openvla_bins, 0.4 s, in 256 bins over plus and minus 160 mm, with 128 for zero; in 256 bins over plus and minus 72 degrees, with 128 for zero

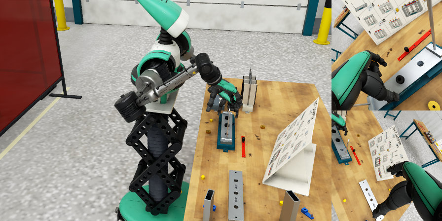R 216 -17 1330, -2 87 48, 91 -19 37, 96, tips 15 -12 123, 21 106 124, 4 106 125, -13 107 122, -28 104 102. L 332 22 1828, 0 88 47, -94 -16 30, 53, tips 16 1 125, 15 -91 126, 6 -44 74, -10 -41 66, -22 -39 60. Base. Camera 1012, 0 -87 -49

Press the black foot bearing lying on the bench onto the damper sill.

128 128 128 128 128 128 255 128 128 128 128 128 128 128 128 128 128 128 128 128 128 128 136 58 118 120 126 131 82 128 118 128 128 140 129 128 128 128 128 128 128 128 128 128 128 128 128
